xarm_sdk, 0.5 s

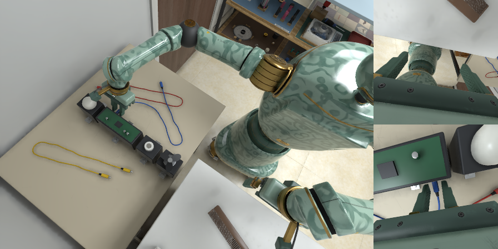R 439 -665 49, 26 -4 -96, -11 -99 1, 25. L 503 -111 242, -14 -1 -99, -12 -99 2, 110. Base. Camera 647 -339 775, -37 -9 -92, -48 87 11
right.set_servo_cartesian([439.0, -664.8, 48.7, 179.1, -15.5, -5.8])
right.set_gripper_position(192)
left.set_servo_cartesian([502.8, -111.0, 242.0, 178.6, 7.8, -7.0])
left.set_gripper_position(850)
base.move(0.0, 0.0, 0.0)

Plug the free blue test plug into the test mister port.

right.set_servo_cartesian([432.0, -664.2, 61.2, 179.2, -15.4, -5.8])
right.set_gripper_position(211)
left.set_servo_cartesian([502.6, -110.8, 242.1, 178.6, 7.8, -7.1])
